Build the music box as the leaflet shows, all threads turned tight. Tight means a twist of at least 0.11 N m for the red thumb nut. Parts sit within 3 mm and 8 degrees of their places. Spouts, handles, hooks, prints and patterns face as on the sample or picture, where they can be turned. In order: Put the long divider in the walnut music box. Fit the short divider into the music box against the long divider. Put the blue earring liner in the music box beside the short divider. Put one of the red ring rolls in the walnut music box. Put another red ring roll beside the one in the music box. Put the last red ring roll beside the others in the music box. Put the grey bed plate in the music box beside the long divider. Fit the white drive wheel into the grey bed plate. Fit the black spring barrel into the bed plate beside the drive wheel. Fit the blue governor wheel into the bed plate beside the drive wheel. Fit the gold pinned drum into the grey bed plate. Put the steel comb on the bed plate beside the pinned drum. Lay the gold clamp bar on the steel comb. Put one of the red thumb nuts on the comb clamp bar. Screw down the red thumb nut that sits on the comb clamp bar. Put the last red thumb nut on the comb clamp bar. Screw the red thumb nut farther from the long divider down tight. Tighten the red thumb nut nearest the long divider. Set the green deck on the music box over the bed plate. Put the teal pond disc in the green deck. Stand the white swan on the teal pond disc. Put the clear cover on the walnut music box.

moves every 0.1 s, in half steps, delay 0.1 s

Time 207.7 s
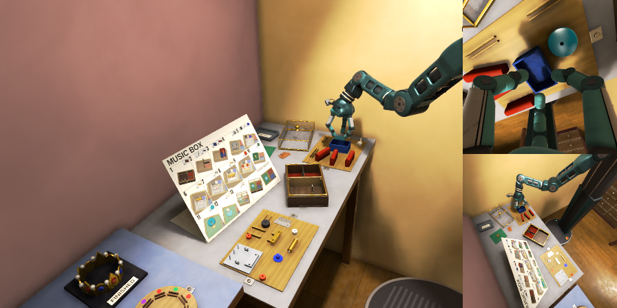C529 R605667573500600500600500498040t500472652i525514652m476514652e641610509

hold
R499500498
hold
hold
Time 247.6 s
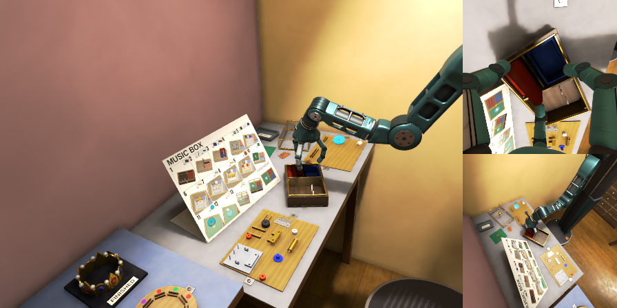C529 R555664517501600501541501409089t500443653i541524652m454527653e620621473

R503502501m504495500
R503510501m504495500
R501518502500498500500m504495500
R500526500m504495500
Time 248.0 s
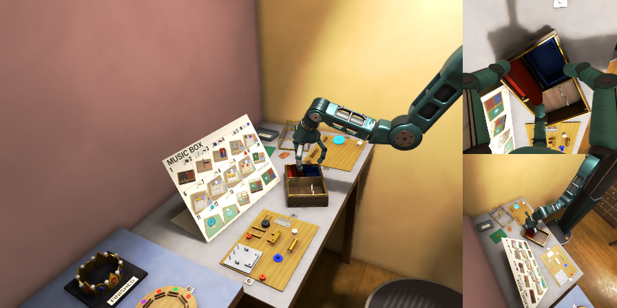C529 R556666517501600501541500409089t500443653i541524652m454527653e621621473

R498528501m504495500
R498524501m504495499
R500518500m504495499
R500510500m504495500
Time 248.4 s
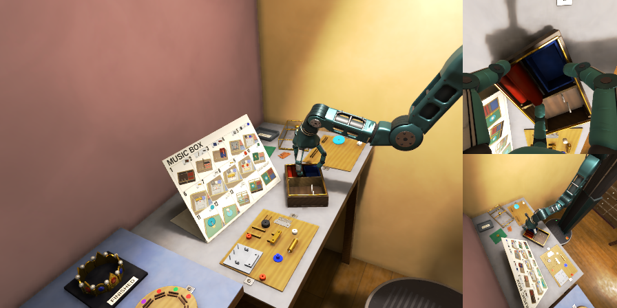C529 R555671517501600501542500409089t500443653i541524652m454527652e621621472

Rm503495500
Rm504495500
Rm504495500
Rt500503500m503496500
Rt500501500m501499500
Rt500499500i501500500m499500500
Rt500498500i501501500m499501500
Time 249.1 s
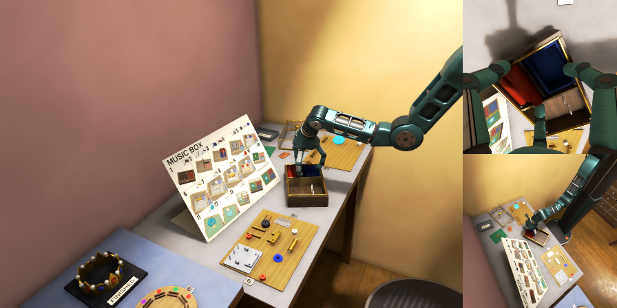C529 R555671517501600501542501409089t500443652i541524652m453527653e622621472

Rt500498500i502501500m498501500
Rt500497500i503502500m498501500
Rt500496500i506504500m496502500
Rt500497500i509505500
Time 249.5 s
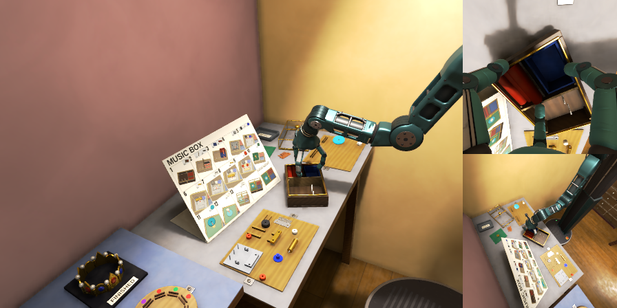C529 R555671517501600501542501409094t500440653i543525652m451528653e622621472

Rt500501500
Rt500502500
hold
R500494500
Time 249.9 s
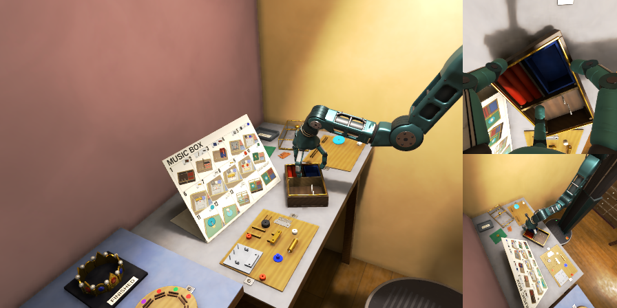C529 R555671517501600501542501409103t500440653i551530652m449530653e622621472

R500488500
R500478500
R500468500
R500462500
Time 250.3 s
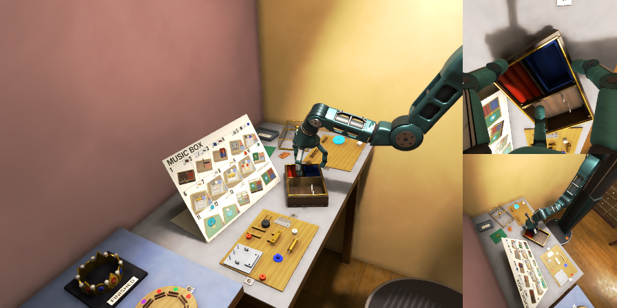C529 R555668517500600501542501409103t500440653i551530652m449530653e621621473

R500462500
R500468500
R500478500
hold
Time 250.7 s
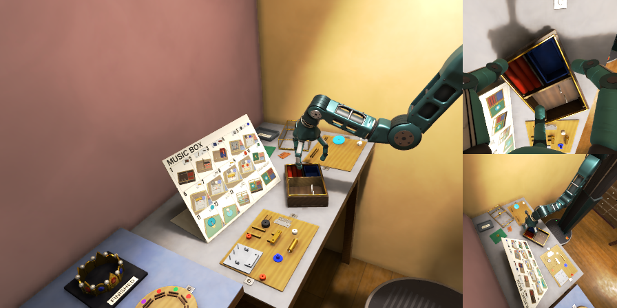C529 R555661517500600501542501409103t500440653i551530652m449530653e620620473

R500496500
hold
hold
R500488500
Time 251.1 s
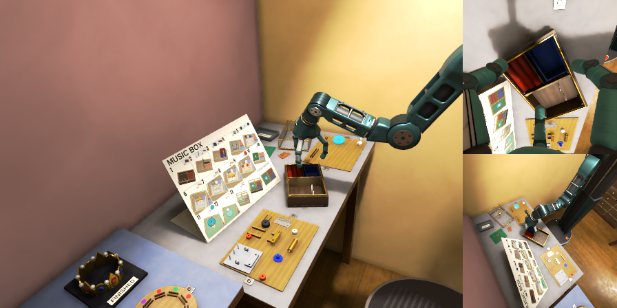C529 R555660517501600501541501409103t500440653i551530652m449530653e620620473

R500474500
R500464500
R500464500
R500470500
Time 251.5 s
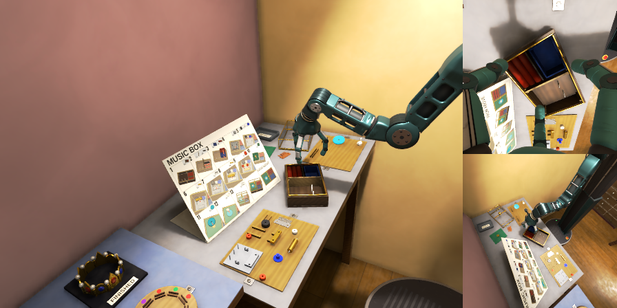C529 R555655517500600501541501409103t500440653i551530652m449530653e618619474

R500478500
R500488500
hold
hold
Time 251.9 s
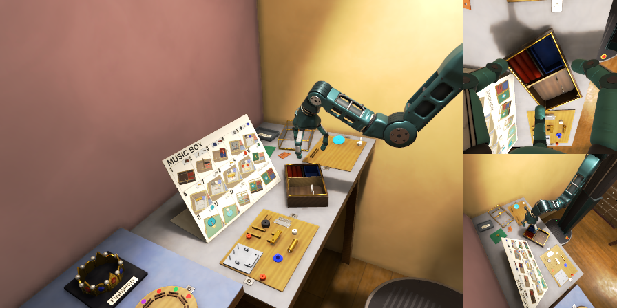C529 R555651517500600501542501409103t500440653i551530652m449530653e617619474

R500500500
B499500501
B493500508
B481500520
R502498495 B466499536
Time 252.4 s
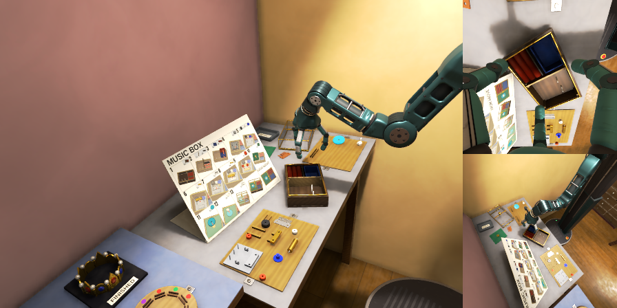C529 R555651515501600501543500410103t500440653i551530652m449530653e619619471

R505494491501500502500 B454498549
R506492489 B445497559
B439496564
B436496567
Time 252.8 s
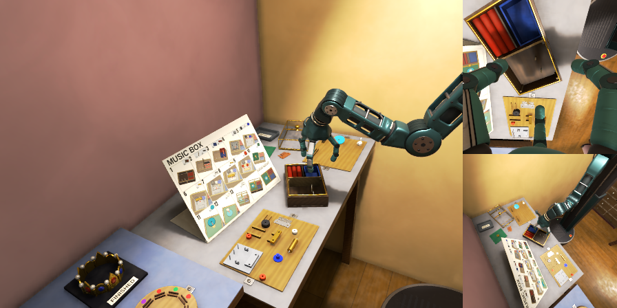C529 R562651484500600501556501417103t500440653i551530652m449530653e632619449

B437496565
B442497560
B450497552
B460498541
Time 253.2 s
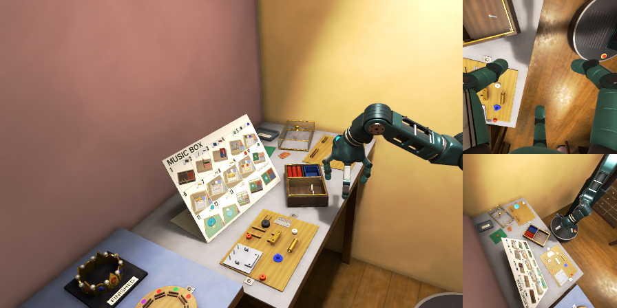C529 R577650448500600501570501429103t500440653i551530652m449530653e651619427

B473499528
R494504506 B488499512
B502500508
B515500515
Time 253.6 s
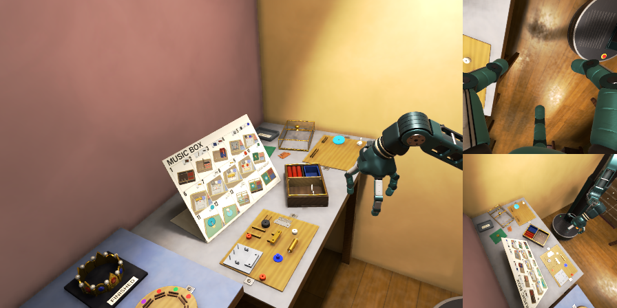C529 R585650435499600501575501434103t500440653i551530652m449530653e658619422

B527500530
B539501544
B548502557
R496502498 B556503566
